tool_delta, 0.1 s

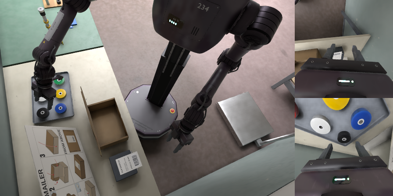R -409 955 382, -25 88 -40, 84 0 -54, 75. L 251 868 169, -22 88 -41, 38 -31 -87, 56. Base. Camera 1819, 13 90 42, 99 -15 0

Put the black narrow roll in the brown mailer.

R499500522498500494500 L500500500
